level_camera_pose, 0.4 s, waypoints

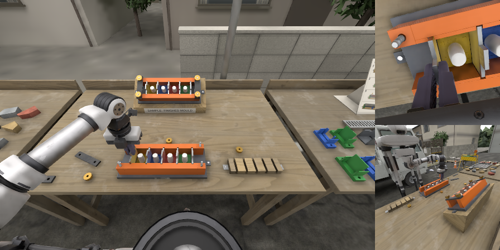R -221 482 334, 0 100 -1, 100 0 0, 5. Base. Head 0 45. Camera 572, 0 71 71, 100 0 0
R445621333500600499600500500005 B500500500 E500500

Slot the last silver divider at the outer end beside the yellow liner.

R445623333500600499600500500000
